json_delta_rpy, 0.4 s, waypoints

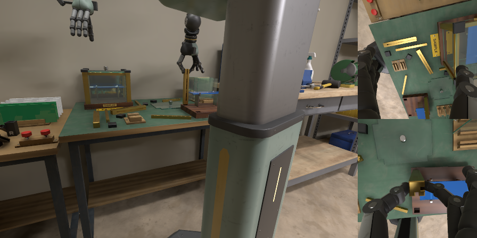R 452 -309 1001, 26 -14 -96, -29 -96 6, 17, tips 0 -20 144, 23 78 145, 0 15 146, -23 87 141. L 621 136 1138, 2 4 -100, 84 -54 -1, 126, tips 0 76 145, 23 -74 147, 0 -74 147, -23 -74 147. Base. Camera -279 369 1027, 72 -63 -29, -65 -76 3

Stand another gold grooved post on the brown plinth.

{"right": {"position": {"x": -0.3, "y": -0.1, "z": -9.2}, "grip": 0.02, "thumb": {"thumb_x": 0.0, "thumb_y": 18.8, "thumb_z": -7.8}, "index": {"index_x": 0.0, "index_y": 0.6, "index_z": -0.3}, "middle": {"middle_x": 0.0, "middle_y": -29.9, "middle_z": -15.0}, "ring": {"ring_x": 0.0, "ring_y": 1.8, "ring_z": -1.3}}, "left": {"position": {"x": 0.1, "y": 0.2, "z": -0.1}, "thumb": {"thumb_x": 0.0, "thumb_y": -0.1, "thumb_z": 0.1}, "index": {"index_x": 0.0, "index_y": 0.1, "index_z": 0.1}, "middle": {"middle_x": 0.0, "middle_y": 0.1, "middle_z": 0.1}, "ring": {"ring_x": 0.0, "ring_y": 0.9, "ring_z": 0.2}}, "base": {"forward": 0.1, "left": 0.1, "turn_left": 0.0}}
